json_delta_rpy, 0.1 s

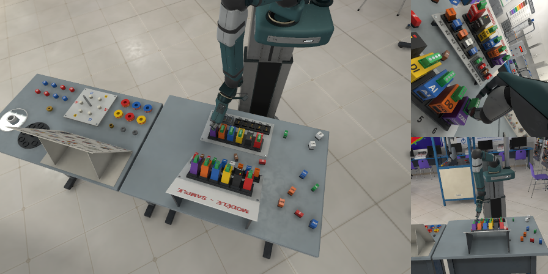R 398 -260 107, -8 -30 -95, 97 -26 0, 11, tips 16 29 124, 15 66 126, 7 45 63. Base. Camera 1026 -186 1044, -51 -10 -86, -11 99 -5

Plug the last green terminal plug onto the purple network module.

{"arm": {"position": {"x": -0.8, "y": 0.0, "z": -0.5}, "rotation": {"roll": -0.8, "pitch": -0.3, "yaw": 0.8}, "grip": 0.00}}
